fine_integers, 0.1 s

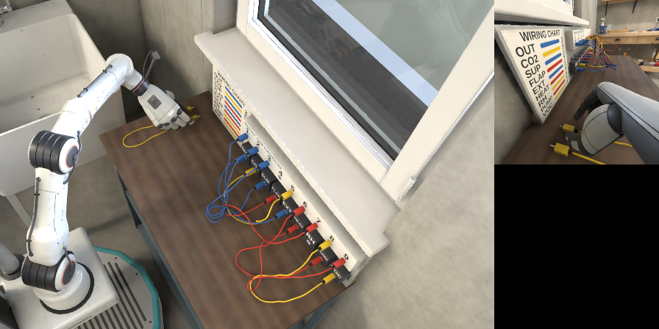R 679 284 34, 60 -3 -80, -4 -100 0, 16, tips 22 40 176, 22 92 178, 9 61 104, -14 57 93, -30 55 84. Base. Camera 226 -631 1248, 35 43 -83, 83 -56 7
67910,28369,3449,29659,-615,9882,1580,2156,3980,17572,2210,9237,17756,896,6144,10413,-1396,5684,9287,-3039,5519,8379,0,0,0

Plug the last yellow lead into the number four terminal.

68365,28309,2309,29670,-587,9900,1417,2154,4102,17630,2111,9111,17783,827,6188,10518,-1397,5690,9380,-3028,5525,8475,13,3,2
